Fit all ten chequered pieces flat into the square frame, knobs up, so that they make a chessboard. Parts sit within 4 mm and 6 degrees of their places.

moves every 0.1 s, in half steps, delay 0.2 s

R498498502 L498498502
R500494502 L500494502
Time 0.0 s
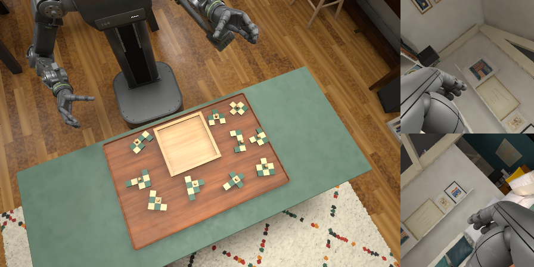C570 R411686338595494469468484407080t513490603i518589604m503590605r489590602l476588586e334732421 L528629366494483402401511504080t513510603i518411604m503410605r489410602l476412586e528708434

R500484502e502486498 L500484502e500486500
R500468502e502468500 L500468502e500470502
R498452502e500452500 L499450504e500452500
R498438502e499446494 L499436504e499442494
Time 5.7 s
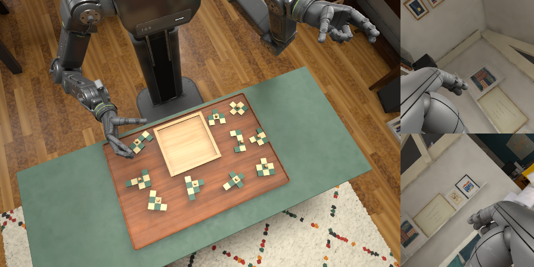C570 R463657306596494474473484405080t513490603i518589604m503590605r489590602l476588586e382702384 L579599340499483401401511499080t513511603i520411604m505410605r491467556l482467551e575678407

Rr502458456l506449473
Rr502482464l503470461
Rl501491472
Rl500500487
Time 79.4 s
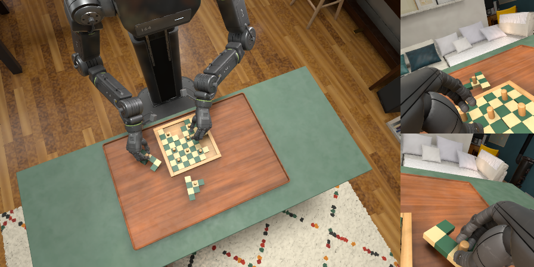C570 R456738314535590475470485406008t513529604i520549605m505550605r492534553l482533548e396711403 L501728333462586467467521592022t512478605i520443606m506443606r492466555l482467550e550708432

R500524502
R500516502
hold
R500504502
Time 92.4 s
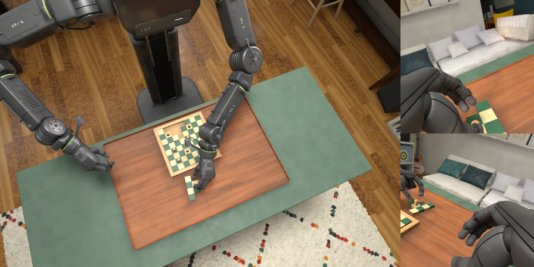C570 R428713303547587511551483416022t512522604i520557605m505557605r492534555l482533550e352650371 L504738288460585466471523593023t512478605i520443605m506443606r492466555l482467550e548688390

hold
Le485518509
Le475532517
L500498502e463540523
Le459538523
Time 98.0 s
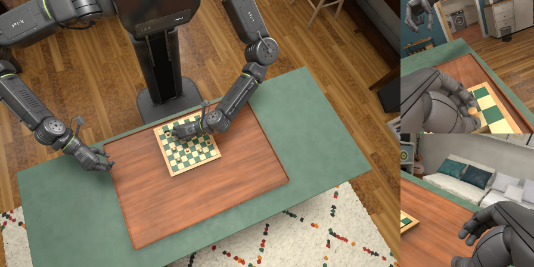C570 R428713303547587511551483416022t512522604i520557605m505557605r492534555l482533550e352650371 L486738342467589532588517544006t513470605i521450606m505453605r492466554l482467549e561683395

hold
hold
hold
hold
L503498504
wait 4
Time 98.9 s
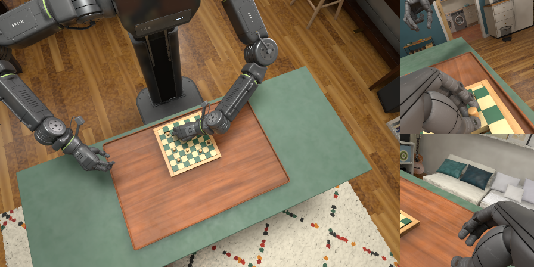C570 R428713303547587511551483416022t512522604i520557605m505557605r492534555l482533550e352650371 L486738342467589532588517544006t513470605i521450606m505453605r492466554l482467549e561684396

L500498502
hold
L500502502
L500506502500502498500
L500510502
L500512502
L501510504
L501508504
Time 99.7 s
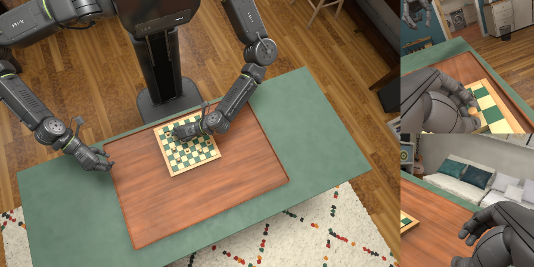C570 R428713303547587511551483416022t512522604i520557605m505557605r492534555l482533550e352650371 L486739342468589532589516544006t513470605i521450606m505453605r492466554l482467549e560684395

hold
hold
L500500502
hold
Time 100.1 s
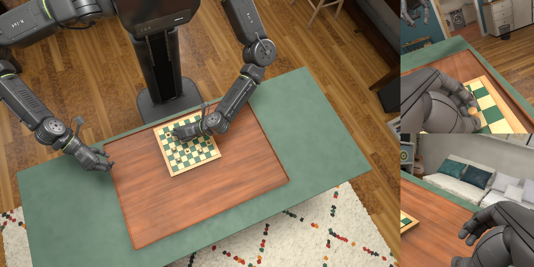C570 R428713303547587511551483416022t512522604i520557605m505557605r492534555l482533550e352650371 L486741342468589532589516544006t513470605i521450606m505453605r492466554l482467549e560685395

hold
Lt500498500i499501500m500501500
L500496502t501500500i500501500m500501500
Lt500501500i500499500m500499500
L502492502t500502500i500498500m500498500
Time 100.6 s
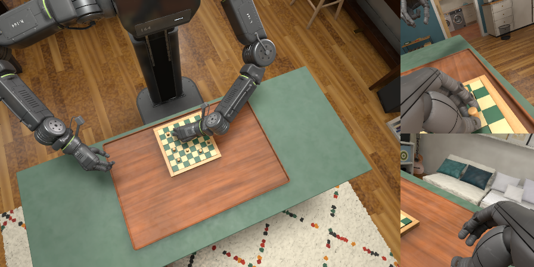C570 R428713303547587511551483416022t512522604i520557605m505557605r492534555l482533550e352650371 L486741342468589532589516544007t513470605i520449606m505452605r492466554l482467549e559685395

L503472504498498500500t500502500i500497500m500497500
L503448504498496502500t500503500i500497500m500496500
L509418505500484502500t500506500i500495500m500493500r500500501l500500501
L520400509500472502500i500496499m500494500e564450519
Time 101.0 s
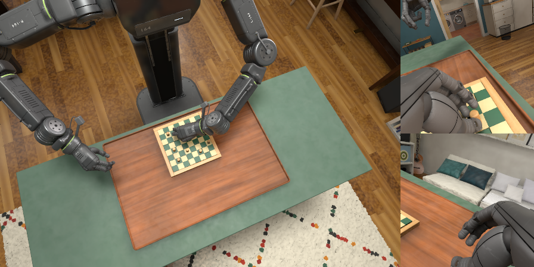C570 R428713303547587511551483416022t512522604i520557605m505557605r492534555l482533550e352650371 L486739342468589532588516544011t513473605i520447606m505450605r492466554l482467549e560684396

L546400516500464500500
L574416526500460502500
L601444531502458502500i499500500
L618472534502458502500
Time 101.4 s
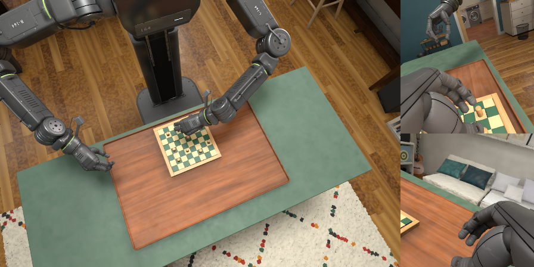C570 R428713303547587511551483416022t512522604i520557605m505557605r492534555l482533550e352650371 L493722343462589525578517560022t513478605i521443605m505444605r492466555l482467550e574674402

L624490537502458502500
L627498539500458502500
L627498539500458502500e550462611
L627500539500458502500e541458606
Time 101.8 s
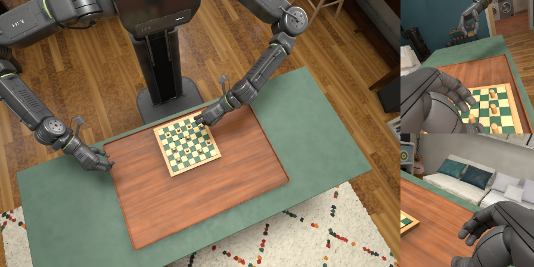C570 R428713303547587511551483416022t512522604i520557605m505557605r492534555l482533550e352650371 L513718349456589515561517578022t513478605i520443605m505444605r492466555l482467550e586669420

L624500537500458502500
L618500534500460500500
L601498529500468500500
L579500525500476500500
